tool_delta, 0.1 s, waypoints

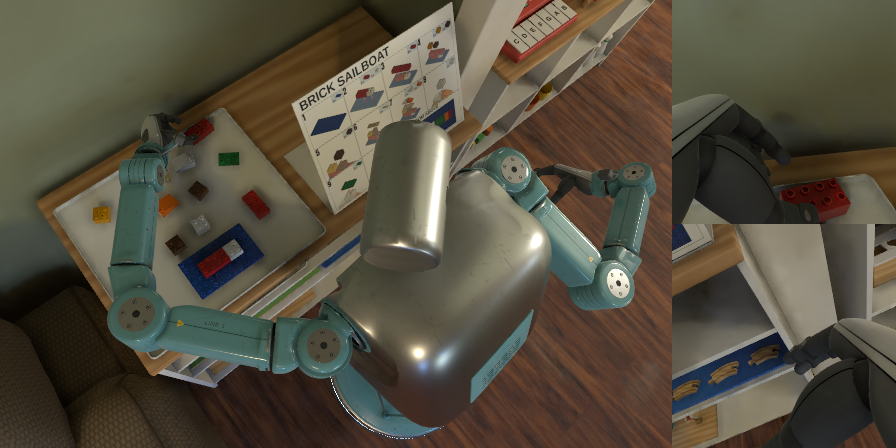R 555 1085 504, -75 55 -36, -15 40 91, 96, tips 15 -12 123, 21 106 124, 4 106 125. L -287 984 599, 50 69 52, 71 0 -70, 27, tips 15 -18 124, 15 -76 126, 7 -43 74. Base. Camera 1823, 5 93 36, 100 -6 0

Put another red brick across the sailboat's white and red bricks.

R501500500500500500500t500500500 L490499532499507500501t500500500i499500500m499500500 B500500499
